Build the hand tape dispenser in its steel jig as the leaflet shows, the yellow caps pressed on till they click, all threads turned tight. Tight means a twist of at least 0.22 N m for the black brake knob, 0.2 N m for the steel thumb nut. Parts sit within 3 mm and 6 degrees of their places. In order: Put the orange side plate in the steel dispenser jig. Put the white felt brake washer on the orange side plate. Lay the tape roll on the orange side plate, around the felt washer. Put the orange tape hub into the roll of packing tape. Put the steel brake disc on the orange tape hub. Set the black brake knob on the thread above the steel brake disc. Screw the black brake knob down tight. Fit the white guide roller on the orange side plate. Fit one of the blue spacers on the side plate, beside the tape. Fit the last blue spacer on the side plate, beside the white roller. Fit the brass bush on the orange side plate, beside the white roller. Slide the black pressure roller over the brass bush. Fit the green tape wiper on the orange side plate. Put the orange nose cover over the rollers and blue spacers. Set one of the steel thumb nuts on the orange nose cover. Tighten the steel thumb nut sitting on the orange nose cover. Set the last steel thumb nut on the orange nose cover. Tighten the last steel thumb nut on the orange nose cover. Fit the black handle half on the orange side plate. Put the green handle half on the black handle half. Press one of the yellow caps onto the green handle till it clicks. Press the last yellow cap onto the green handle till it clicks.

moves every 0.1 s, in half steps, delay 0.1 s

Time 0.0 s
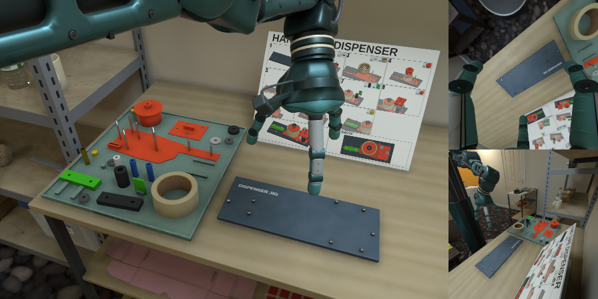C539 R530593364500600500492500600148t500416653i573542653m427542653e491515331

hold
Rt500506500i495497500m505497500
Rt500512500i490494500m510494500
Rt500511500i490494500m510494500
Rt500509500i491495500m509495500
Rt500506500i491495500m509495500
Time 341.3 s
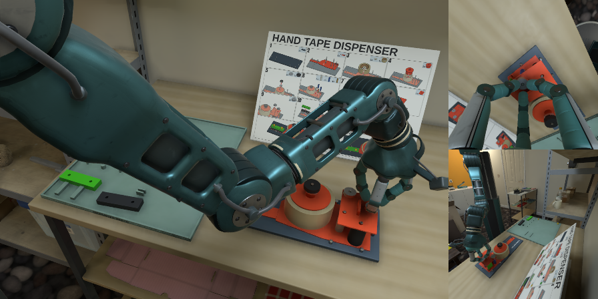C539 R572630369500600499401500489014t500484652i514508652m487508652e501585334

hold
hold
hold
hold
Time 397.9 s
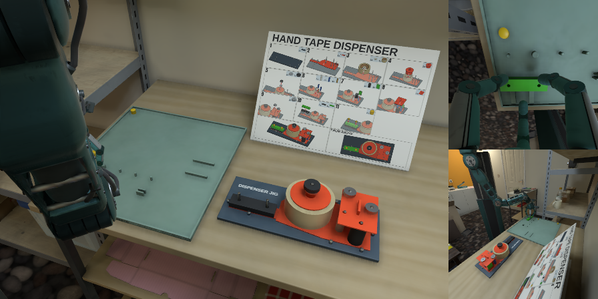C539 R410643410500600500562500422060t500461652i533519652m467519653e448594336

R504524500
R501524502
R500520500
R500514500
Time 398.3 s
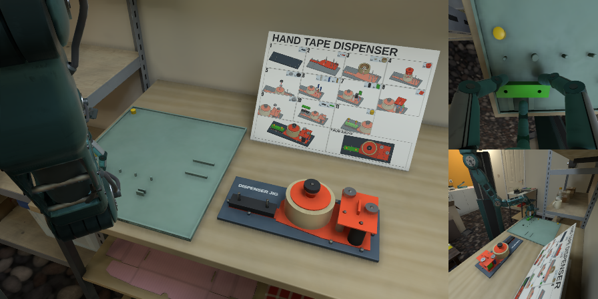C539 R411648410500600500562500422060t500461652i533519652m467519653e448594336

hold
hold
hold
Rt500505500i496498500m505497500
hold
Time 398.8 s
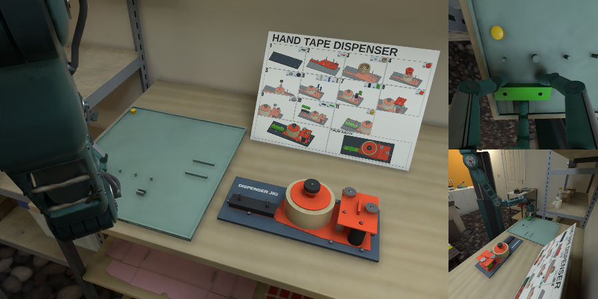C539 R411649410500600500562500422060t500462652i533519652m467519653e448594336

Rt500505500i496498500
Rt500505500i496498500m505497500
Rt500505500i496498500m505497500
Rt500505500i496498500m505497500
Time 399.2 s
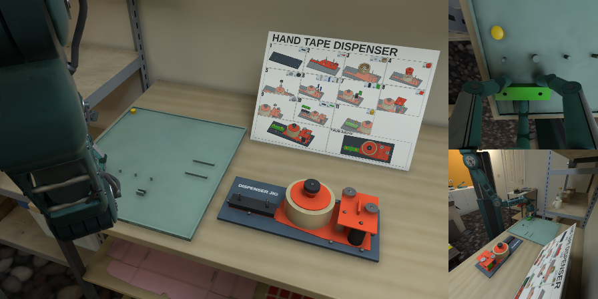C539 R411649410500600500562500422047t500468652i528516652m473516653e448594336

Rt500505500i496498500m505497500
Rt500500499i496497500m501500500
Rt500499500i495497500
Ri495497500m500500499
Ri495497499
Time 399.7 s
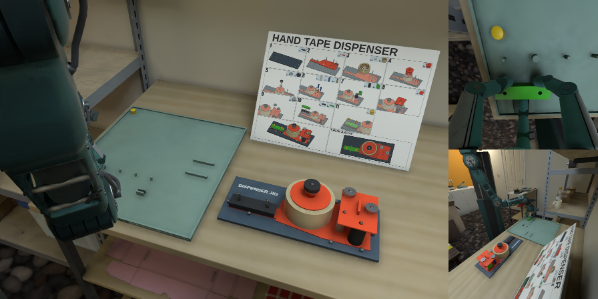C539 R411649410500600500562500422042t500470652i524514653m474515653e448594336

Ri498499499m502499499
Rt500507498i491495496m510494496
Rt500513495i484491492m518490492
Rt500517493i479488489m523487489
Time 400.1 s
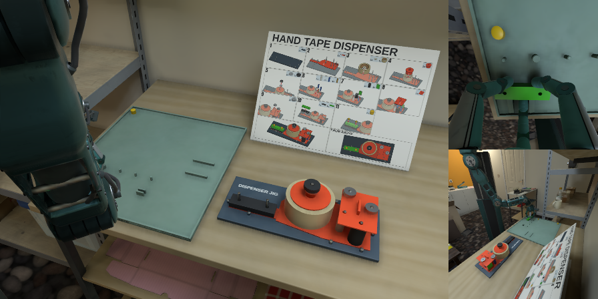C539 R411649410500600500562500422038t500473652i522512652m474515652e448594336

hold
R500492500t500509496
R500476500
R509456495
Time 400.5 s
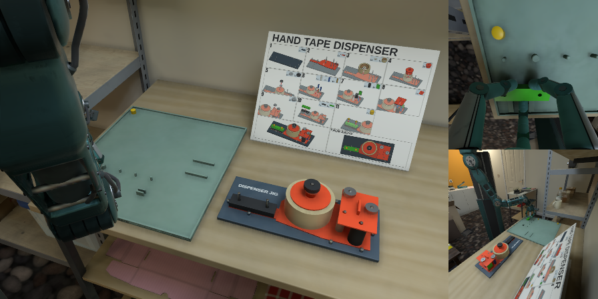C539 R411648410500600500562500422031t500479649i517510650m473515653e448594336

R524440490500498500500
R551438480
R583450473
R608470464
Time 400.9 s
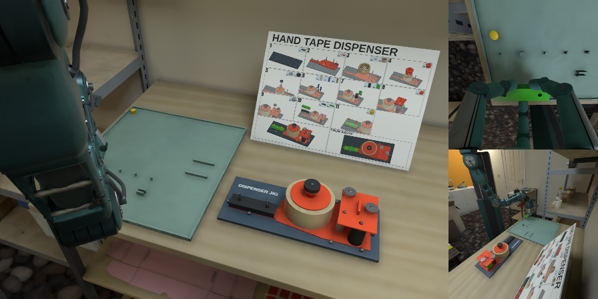C539 R421635406500600501563501422031t500479649i517510650m473515653e453596332

R620488458
R625498455
R625500453
R625502453
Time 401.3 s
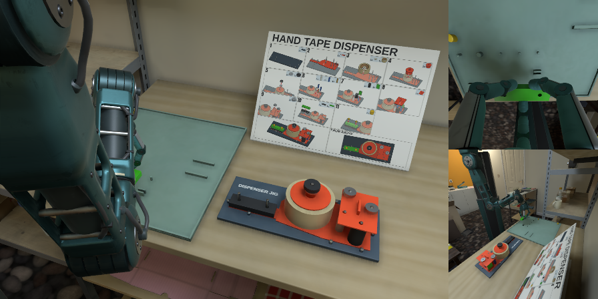C539 R443633399499600501563501422031t500479649i517510650m473515653e459598324

R625502453497498499500
R627502459
R628502465499498498500
R628502474
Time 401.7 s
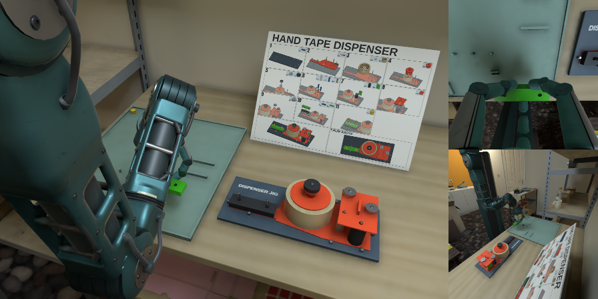C539 R470633389499600500564501423031t500479649i517510650m473515653e463599317

R630502482
R630500489
R621500494
R605500498499498498500
